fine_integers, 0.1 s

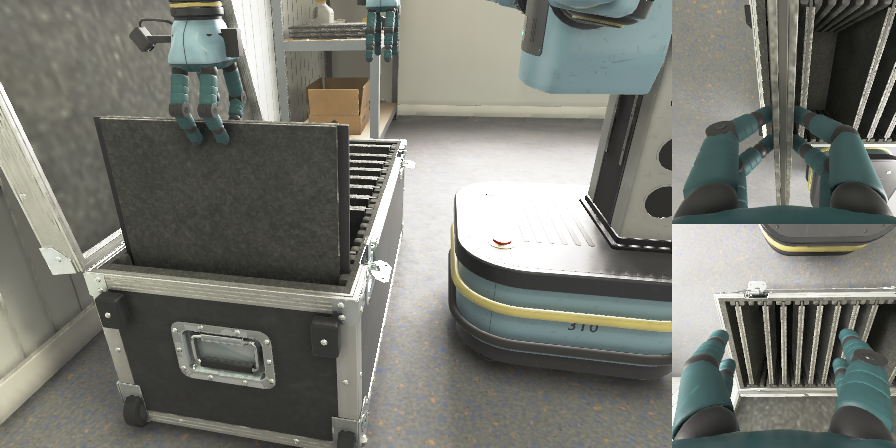R 393 -129 555, 0 0 -100, 0 100 0, 112, tips 19 -66 131, 19 66 131, -19 66 131, -19 -66 131. L 548 368 503, 1 0 -100, -1 -100 0, 11, tips 19 13 129, 19 -15 130, -19 -15 130, -19 13 130. Camera 264 900 642, 21 -88 -43, -98 -22 -3
39304,-12933,55528,-2,-31397,32,11170,1857,-6587,13115,1857,6573,13120,-1857,6572,13120,-1857,-6571,13121,54806,36843,50263,31388,-166,92,1140,1853,1276,12925,1857,-1483,13030,-1857,-1466,13023,-1857,1302,13020

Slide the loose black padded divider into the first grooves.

39287,-12937,55543,1,-31406,12,11170,1857,-6583,13116,1857,6567,13122,-1857,6567,13122,-1857,-6567,13122,55147,36794,48069,31832,-171,-128,13,1855,-1214,11534,1857,2496,10097,-1857,2462,10181,-1857,-2545,10193
